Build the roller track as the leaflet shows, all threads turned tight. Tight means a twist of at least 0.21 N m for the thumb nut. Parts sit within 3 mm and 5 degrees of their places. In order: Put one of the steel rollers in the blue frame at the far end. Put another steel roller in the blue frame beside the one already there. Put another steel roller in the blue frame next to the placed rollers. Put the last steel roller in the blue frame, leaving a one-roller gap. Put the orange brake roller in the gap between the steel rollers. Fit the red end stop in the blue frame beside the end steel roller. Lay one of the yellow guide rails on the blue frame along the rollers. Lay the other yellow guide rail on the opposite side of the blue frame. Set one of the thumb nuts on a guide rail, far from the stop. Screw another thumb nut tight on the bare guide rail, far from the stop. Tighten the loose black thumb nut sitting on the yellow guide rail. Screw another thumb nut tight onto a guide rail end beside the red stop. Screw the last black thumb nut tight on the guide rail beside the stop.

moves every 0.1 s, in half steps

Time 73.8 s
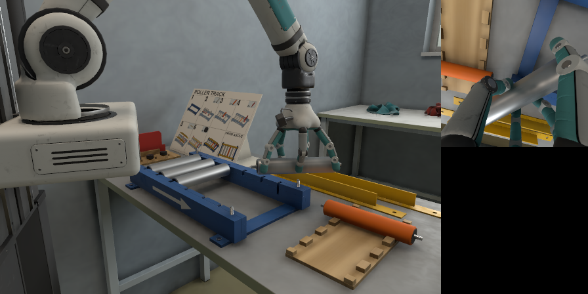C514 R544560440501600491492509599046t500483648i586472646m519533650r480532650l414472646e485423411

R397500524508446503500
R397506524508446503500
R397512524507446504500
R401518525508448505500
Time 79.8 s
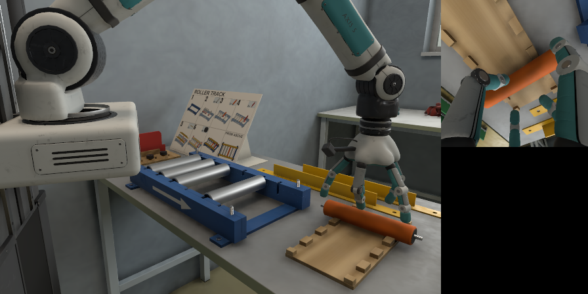C514 R580572414500600500573500569073t500473646i586472646m531543646r469543647l414472646e507440399

hold
hold
R500518500
R502538501
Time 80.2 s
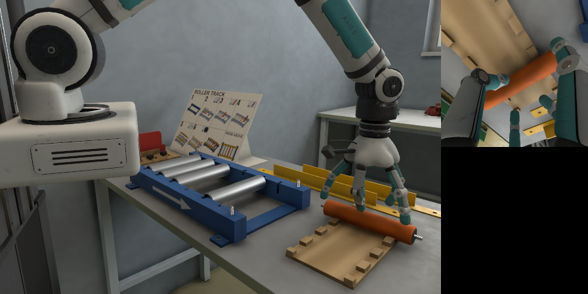C514 R580575414500600499573500568073t500473646i586472646m531543646r469543647l414472646e508441399

R500544500
R500540500501500498500
R497534498
R497526498
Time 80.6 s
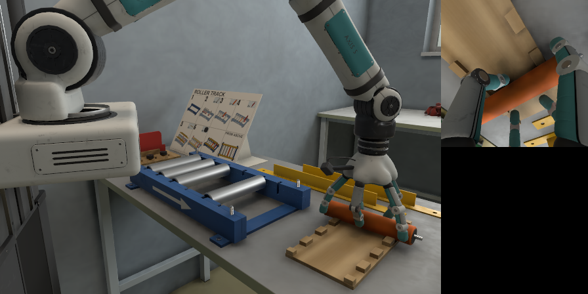C514 R580584414500600500573500568073t500473646i586472646m531543646r469543647l414472646e511446400

R498514499
hold
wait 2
Rt500507502m497495502r504493501
Rt500507501m497496502r503494501
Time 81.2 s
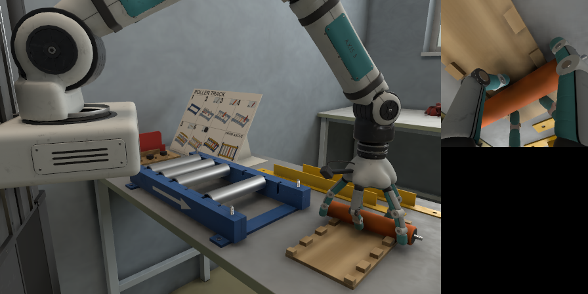C514 R580585414500600500573500568071t500474647i586472646m531543647r470543647l414472646e512447400

Rt500508501m497496502r504494501
Rt500508499m496494501r504494501
Rt500506499m495493500r505494500
Rt500505499m495493500r505493500
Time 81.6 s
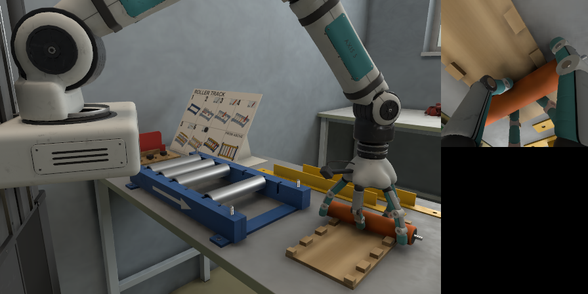C514 R580585414500600500573500568055t500483648i586472646m526536649r474536649l414472646e512447400

Rt500508497m495493499r506493499
Rt500510495m495492499r505493499
Rt500513494
Rt500515492
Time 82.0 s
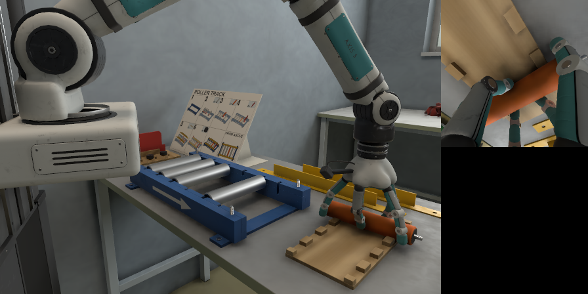C514 R580585414500600500573500568051t500484648i586472646m525535649r475535649l414472646e512447400

Rt500516491
Rt500517489r504493499
R500496500
R500482500
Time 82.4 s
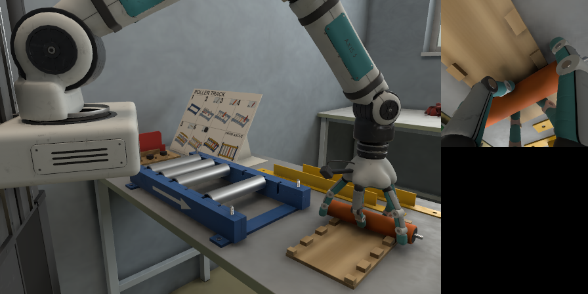C514 R580585414500600500573500568052t500487645i586472646m525537650r475537650l414472646e512447400

R498464499500498500500
R491442504500494500500
R477430509502490501500
R453432525502476501500
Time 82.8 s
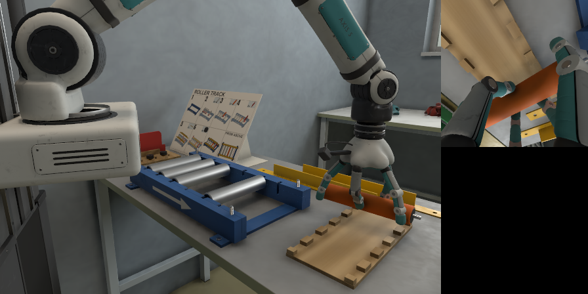C514 R577573416500600500569500573052t500488645i586472646m525538650r475538650l414472646e507440400

R426444541500462500500
R410456552500452500500
R405466553500448500500
R403474555500448500500
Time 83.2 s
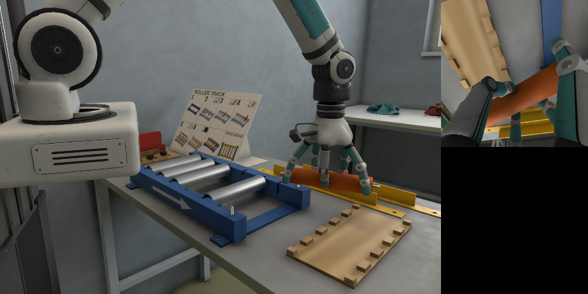C514 R558565427501600500539500592052t500488645i586472646m525538650r475538650l414472646e495428403

R402478554502448501500
R402482554502448501500
R402486554502448501500
R401490555501448503500
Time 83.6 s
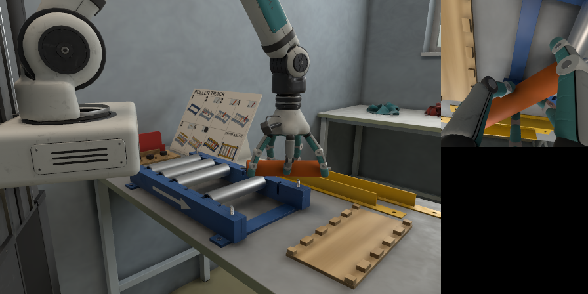C514 R538562440500600500501500600052t500488645i586472646m525538650r475538650l414472646e483420408

R401492555501448503500
R401496555502448501500
R402500554502448501500
R402506554500448500500
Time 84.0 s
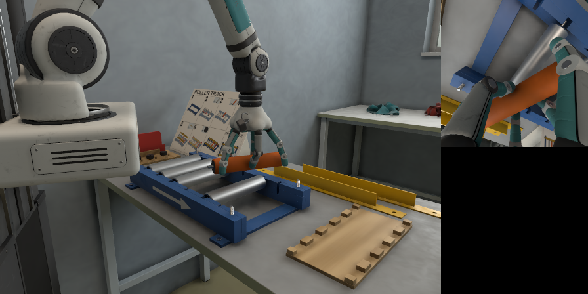C514 R517562452500600500463500593052t500488645i586472646m525538650r475538650l414472646e473417413

R405512553502450501500
R415524548502454501500
R430532539502462501500
R458536521502478501500
